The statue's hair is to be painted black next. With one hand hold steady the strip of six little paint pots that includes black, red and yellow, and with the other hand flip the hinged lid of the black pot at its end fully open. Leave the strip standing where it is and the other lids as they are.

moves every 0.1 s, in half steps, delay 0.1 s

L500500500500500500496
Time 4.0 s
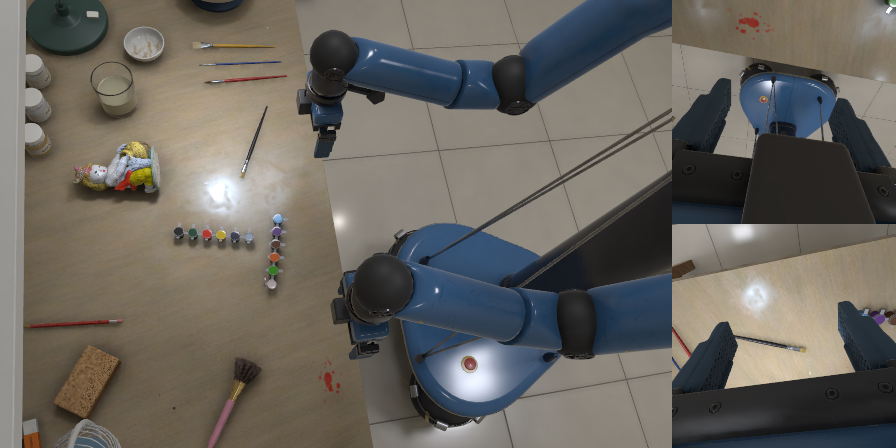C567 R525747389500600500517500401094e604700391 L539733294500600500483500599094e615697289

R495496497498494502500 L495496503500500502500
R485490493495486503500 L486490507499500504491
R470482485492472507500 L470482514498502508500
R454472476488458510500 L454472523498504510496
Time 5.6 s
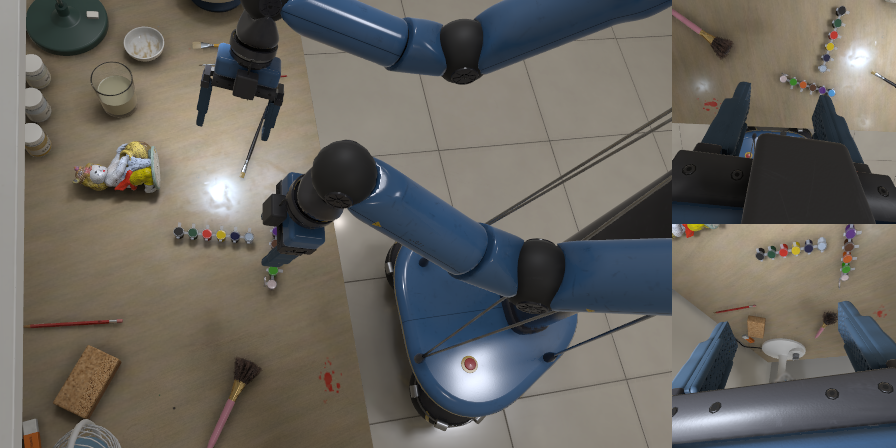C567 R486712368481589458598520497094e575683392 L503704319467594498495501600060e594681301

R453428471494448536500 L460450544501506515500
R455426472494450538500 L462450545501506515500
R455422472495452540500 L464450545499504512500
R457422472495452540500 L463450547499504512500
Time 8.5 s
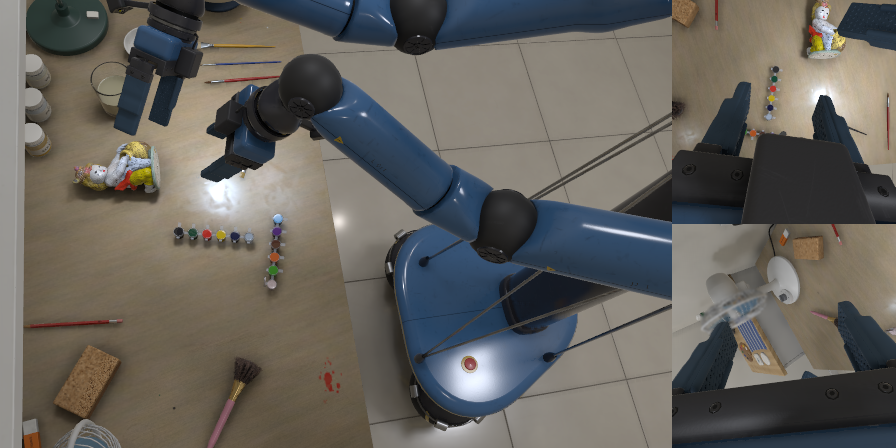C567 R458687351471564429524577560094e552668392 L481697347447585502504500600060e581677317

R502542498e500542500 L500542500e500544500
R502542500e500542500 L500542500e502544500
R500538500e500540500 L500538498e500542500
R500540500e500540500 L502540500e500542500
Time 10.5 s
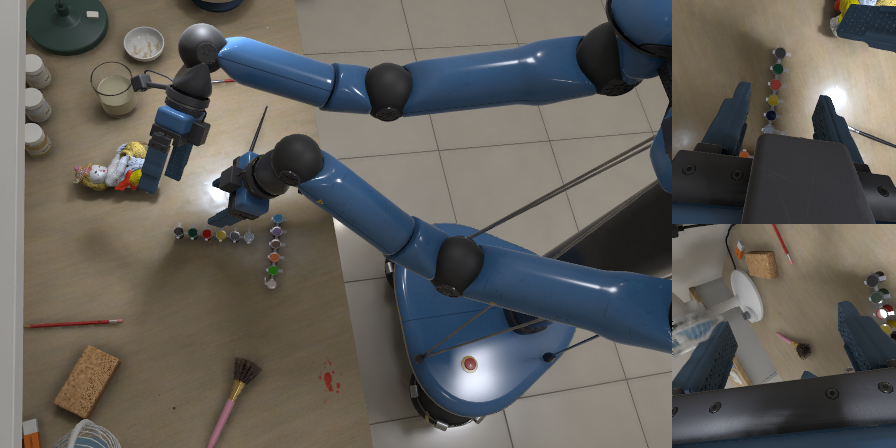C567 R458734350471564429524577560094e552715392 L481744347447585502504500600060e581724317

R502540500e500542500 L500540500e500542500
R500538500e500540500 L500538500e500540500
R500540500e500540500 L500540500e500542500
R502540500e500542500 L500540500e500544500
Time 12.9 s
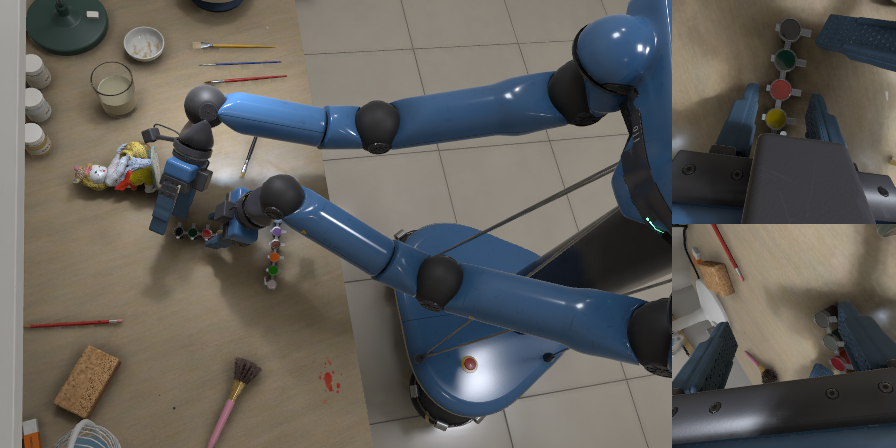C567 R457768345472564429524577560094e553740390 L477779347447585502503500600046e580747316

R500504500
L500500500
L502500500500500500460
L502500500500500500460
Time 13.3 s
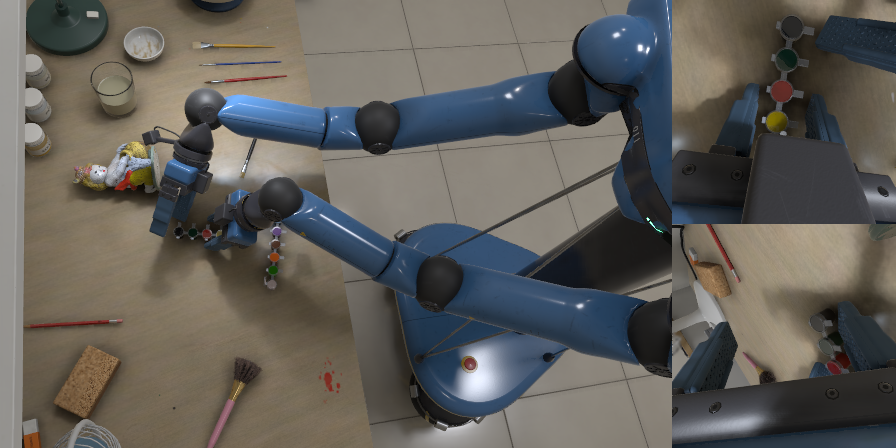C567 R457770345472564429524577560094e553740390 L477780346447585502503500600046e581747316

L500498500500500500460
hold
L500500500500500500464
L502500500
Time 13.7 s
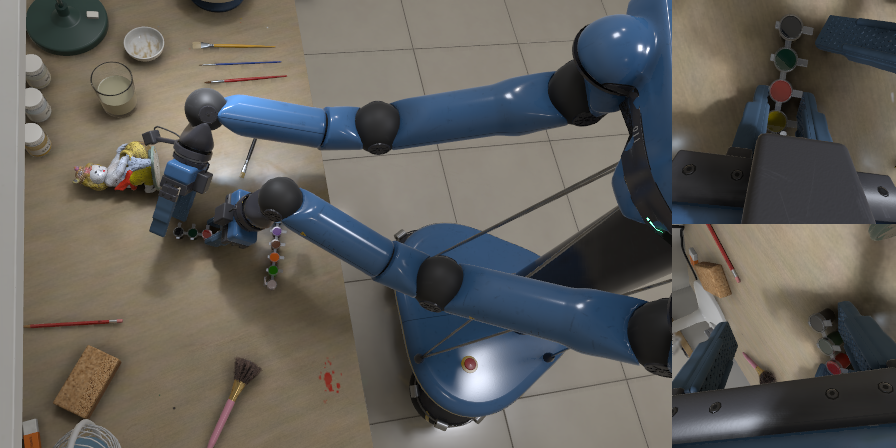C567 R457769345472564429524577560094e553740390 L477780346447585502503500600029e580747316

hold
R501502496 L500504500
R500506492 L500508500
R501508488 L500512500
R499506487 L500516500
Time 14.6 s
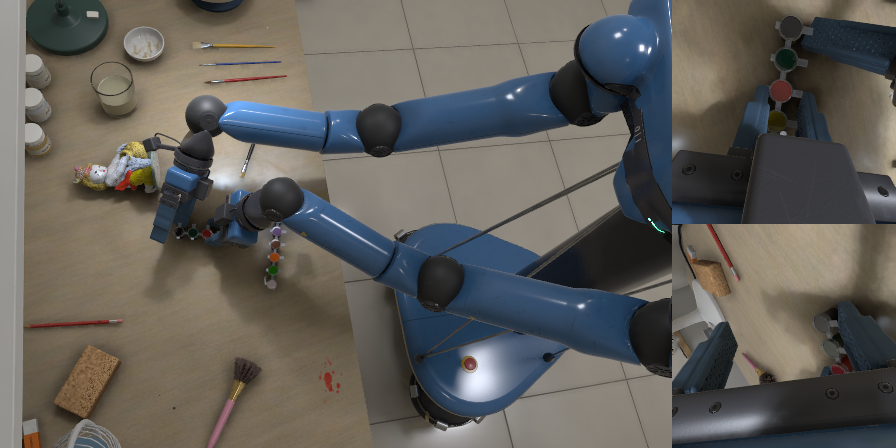C567 R458771343472564429524577560094e554741388 L477780347447585502503500600029e581747316

hold
hold
hold
R496504501
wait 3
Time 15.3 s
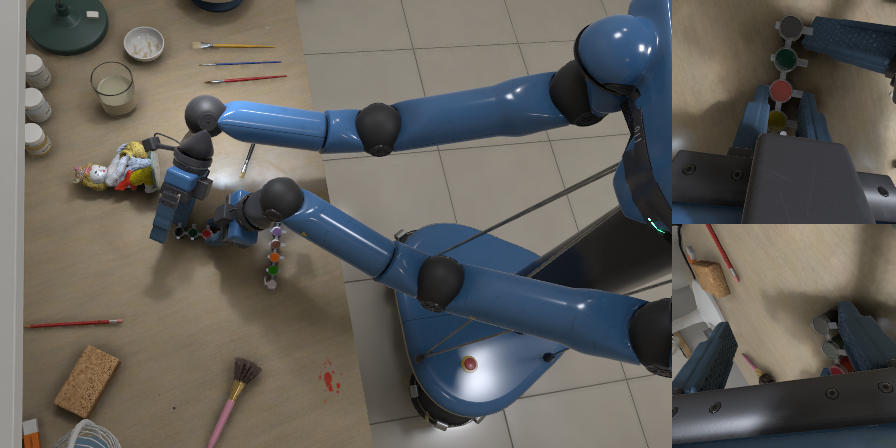C567 R457771343472564429524577560094e553740388 L477780347447585502503500600029e581747316

R498496500
R498492500
R498488500
R497484497
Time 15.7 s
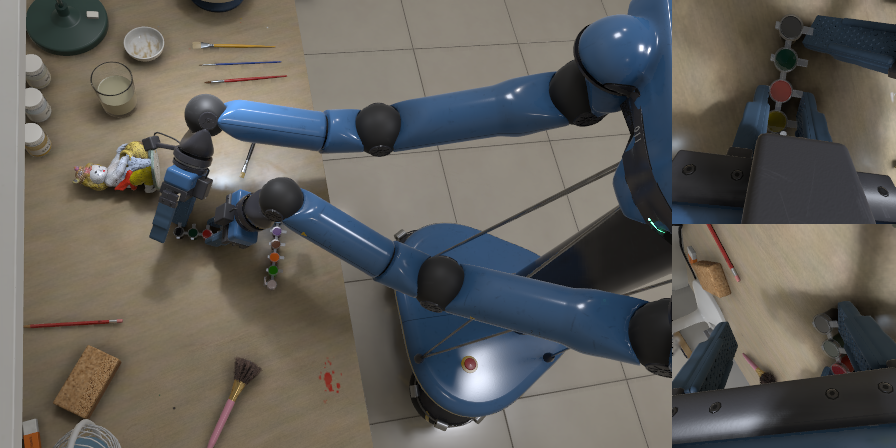C567 R457770343472564429524576560094e553740388 L477780347447585502503500600029e581747316

R497484495
R499490496
R497488493
R496484489
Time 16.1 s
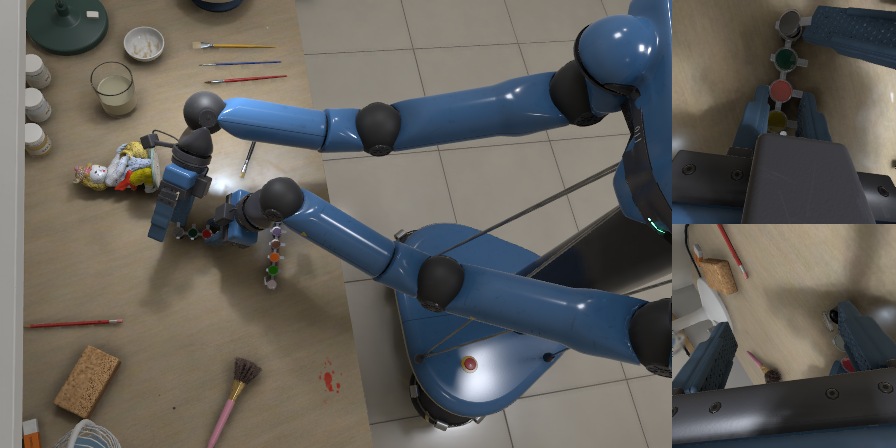C567 R457766342472564429524577560094e553739388 L477780347447585502503500600029e581747316

R496484483 L500516500
R496488479 L500514500
R496494472 L500512500
R496500471 L500510500
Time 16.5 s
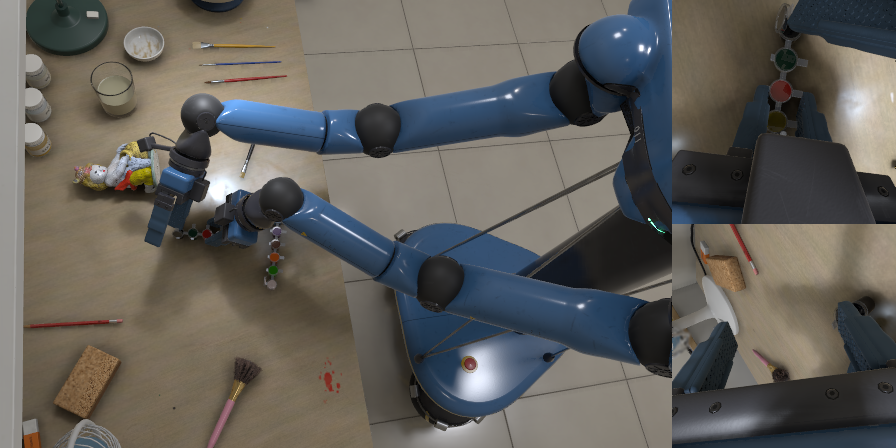C567 R457763338472564429524577560094e552737386 L477780347447585502503500600029e581747316

R498508473
R497514477
R498518483
R498520489
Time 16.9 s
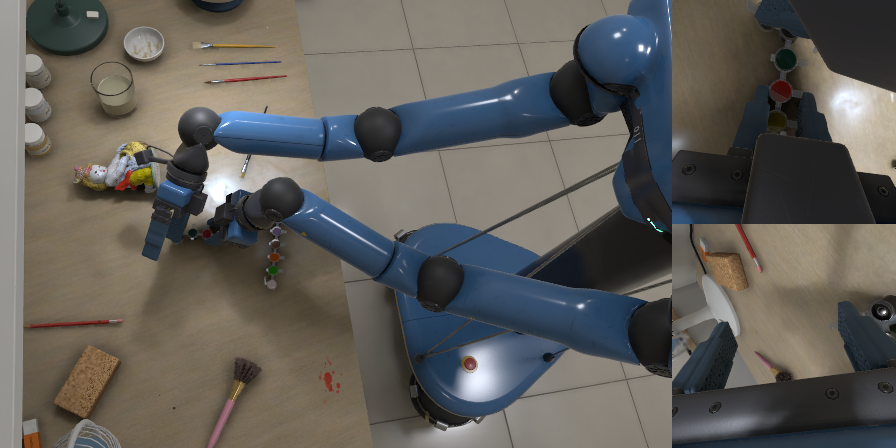C567 R456765332472564429524577560094e552735383 L477780347447585502503500600029e581747316

R499516494
R498510498
R498508500
hold
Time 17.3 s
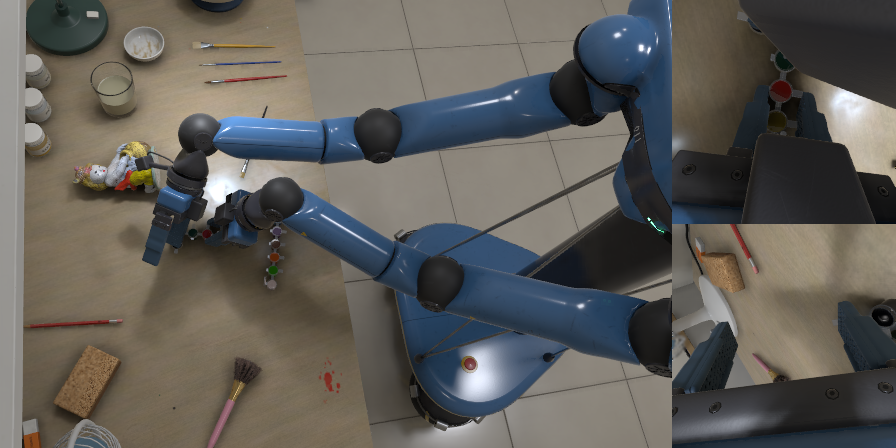C567 R456767331472564429524577560094e552735382 L477780347447585502503500600029e581747316

hold
R500496502 L500506500
R498484508 L500504500
R498468520 L500502500
R500460529 L502500500500500500517
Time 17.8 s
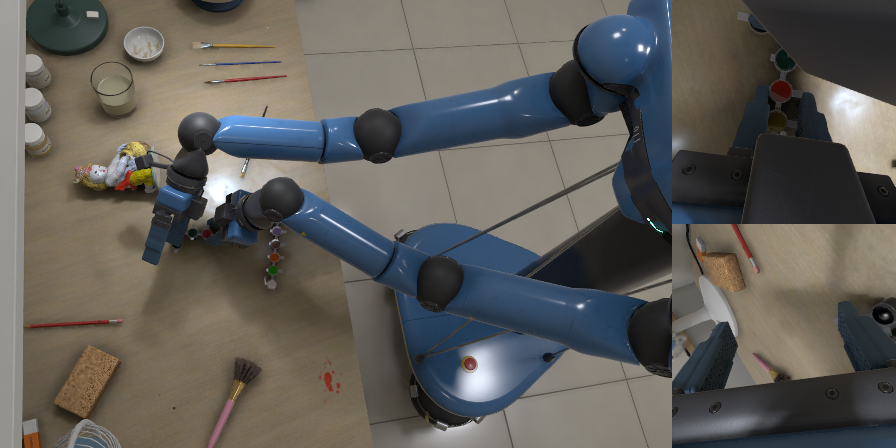C567 R456766332472565429524576560094e552735382 L477780347447585502503500600029e581747316

R502474519
hold
R500500500
hold
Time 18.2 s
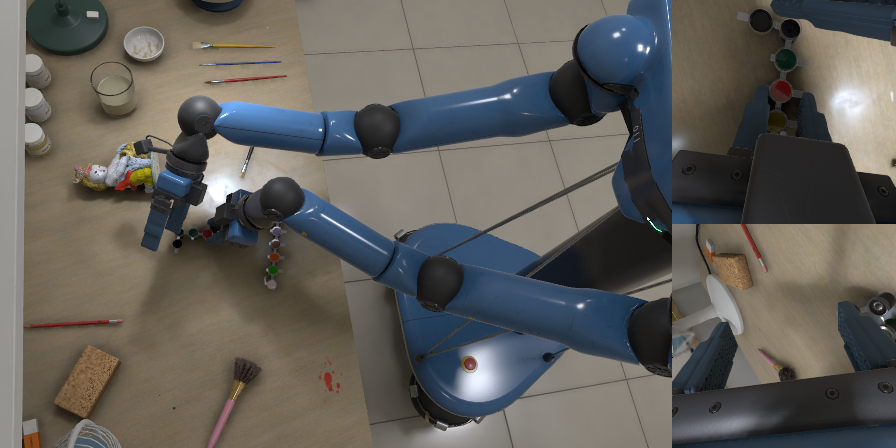C567 R456760335472564429524577560094e551735384 L477780347447585502503500600029e581747316

hold
R502496500 L500496500
R502482502 L502478500
R499466506 L506458499500500500519
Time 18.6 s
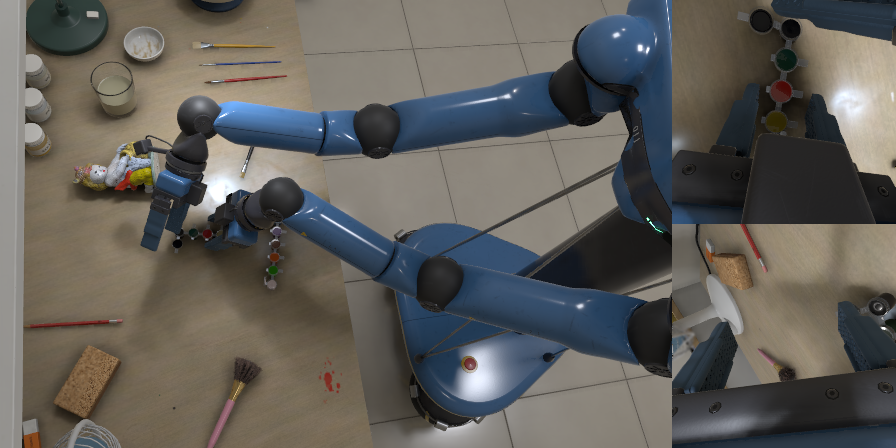C567 R456760336472564429524577560094e551735384 L477780347447585502503500600046e581747316

R497450512 L509438496
R499440516 L512430492500500500534
R499444516 L515432487
R497454514 L516446485
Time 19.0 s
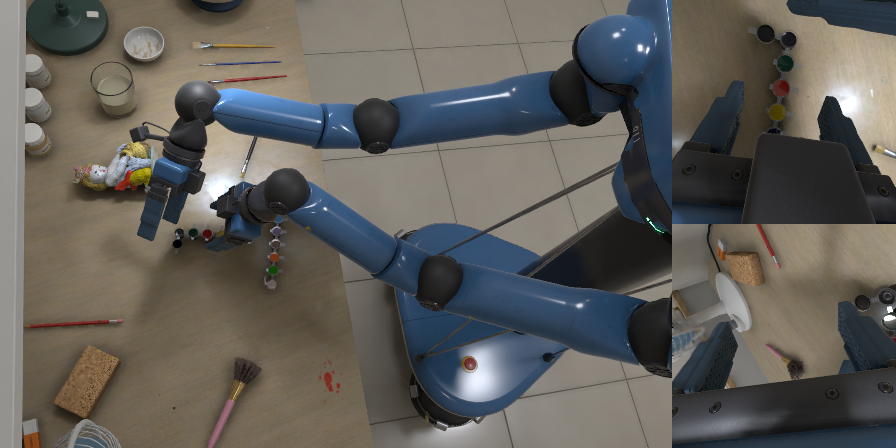C567 R456749338472564429524577560094e550730386 L479766345447585502503500600086e580745316

R498470510 L511464488
R499482506 L506480491
L503492495
R500498502
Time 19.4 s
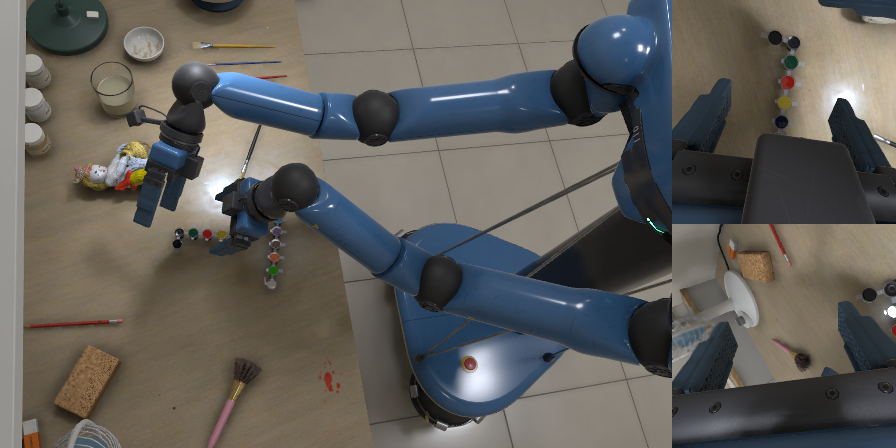C567 R455743340472564429524577560094e549727387 L481759343447585502503500600094e579745316

hold
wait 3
R502498498
R504498499
R504498499
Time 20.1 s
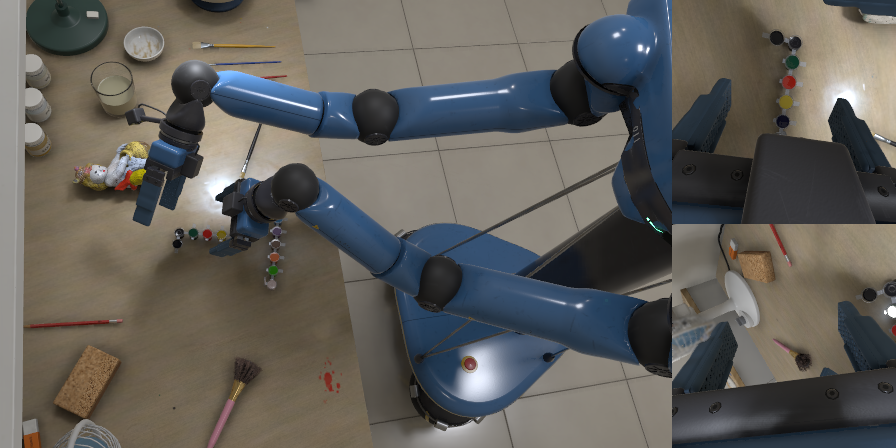C567 R455743340472564429524577560094e549727387 L481759343447585502503500600094e579745315

hold
hold
hold
hold
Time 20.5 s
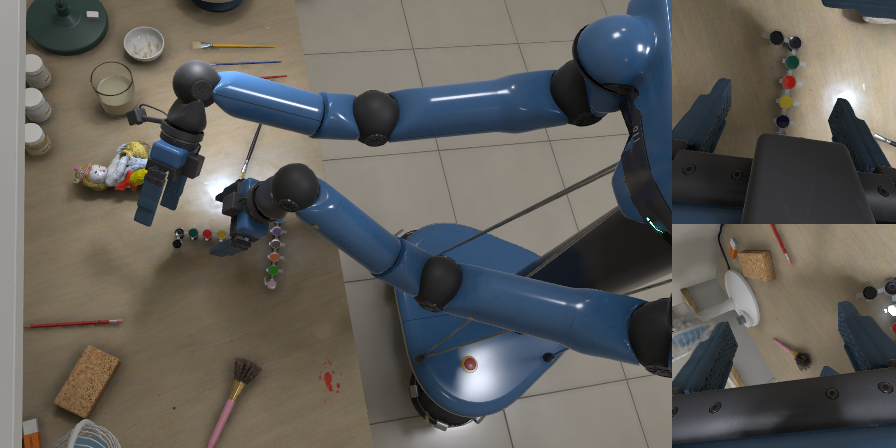C567 R456743340472564429524577560094e549728387 L481759343447585502503500600094e579745315

hold
hold
hold
hold
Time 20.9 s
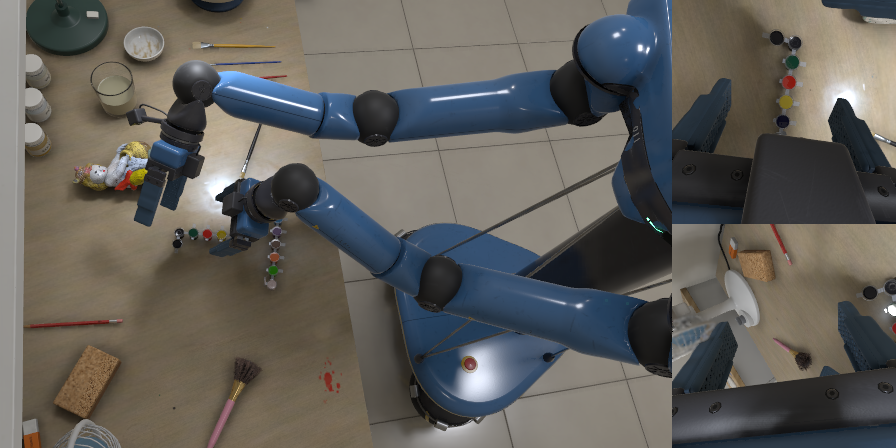C567 R456743340472564429524577560094e549728387 L481759343447585502503500600094e579745315

hold
hold
hold
hold
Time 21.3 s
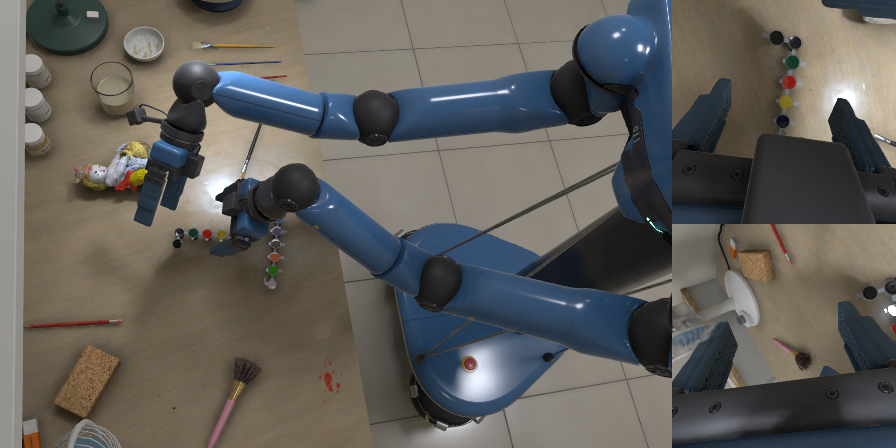C567 R456743340472564429524577560094e549728387 L481759343447585502503500600094e579745315

done
